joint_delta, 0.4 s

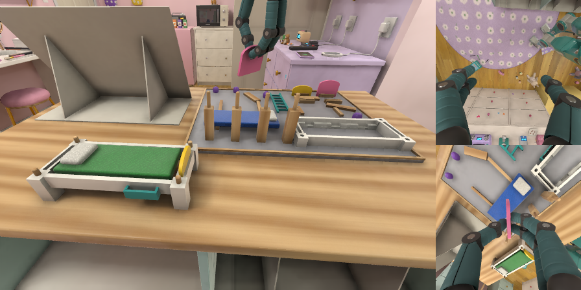R joints 90 98 -85 113 -86 74 40, 417 -420 995, 15 -7 -99, -98 9 -15, 1, tips 0 -9 145, 12 9 146, -12 9 147. L joints 64 112 -39 124 -64 93 -104, 300 389 1096, 0 0 -100, -76 -65 0, 112, tips 0 66 145, 12 -64 147, -12 -64 147. Torso joints 484. Base. Head -46 35. Camera 170 -63 1056, 57 -59 -57, -72 -70 0

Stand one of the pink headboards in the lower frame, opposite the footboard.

R517364534525455507535499t500513494i500492497m500490496 L500499499500499499499501t500500500i500499500m500499500 B500500500
